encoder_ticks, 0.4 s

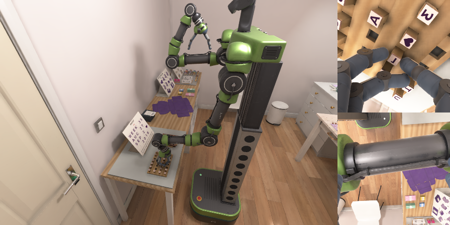R joints -2 78 129 -1 113 1, 266 -213 1587, 0 0 -100, 100 0 0, 126, tips 0 -75 146, 12 74 147, -12 74 147. L joints 2 4 78 3 -108 24, 460 257 845, 18 22 -96, -90 -37 -25, 1, tips 0 16 145, 12 -15 146, -12 12 128. Torso joints 790. Base. Camera 211 986 1831, 20 -81 -56, -98 -22 -3
2028,2933,3519,2034,3334,2058,126,0,-75,146,12,74,147,-12,74,147,2070,2099,2933,2086,815,2325,1,0,16,145,12,-15,146,-12,12,128,790,0,0,2048

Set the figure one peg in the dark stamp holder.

2028,2933,3519,2034,3334,2058,126,0,-75,146,12,74,147,-12,74,147,2070,2100,2930,2086,819,2324,0,0,11,145,12,-9,145,-12,12,128,790,0,0,2048
